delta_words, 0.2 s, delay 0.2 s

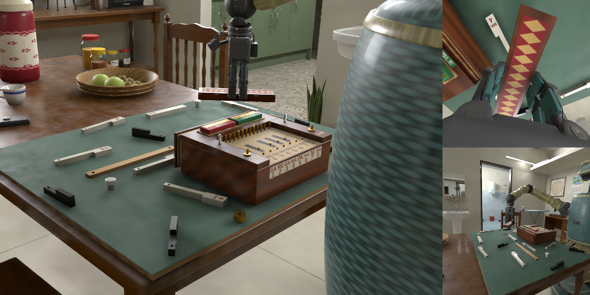R 54 360 1364, -1 100 1, 0 -1 100, 51. Base. Camera 508, 1 36 93, 100 -3 0

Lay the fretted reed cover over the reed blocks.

R left 8 up 25 near 112 ccw 24 close 6 B500500500
